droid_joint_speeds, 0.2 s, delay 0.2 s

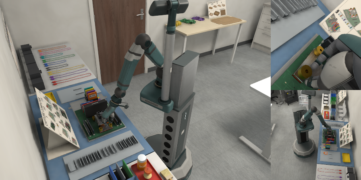R joints -73 29 127 -12 0, 187 473 50, 0 0 -100, 29 96 0, 9, tips 12 29 125, 16 62 125, 6 44 75. Torso joints 602. Base. Camera -609 1209 1064, 50 -65 -57, -79 -61 -1

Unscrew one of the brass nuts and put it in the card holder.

[0.00, -0.10, 0.17, -0.08, 0.00, 1.00, 0.006, -0.001, -0.002, 0.000, 0.000, 0.000, 0.000, 0.000, 0.000, 0.000, 0.000, 0.000, 0.00]
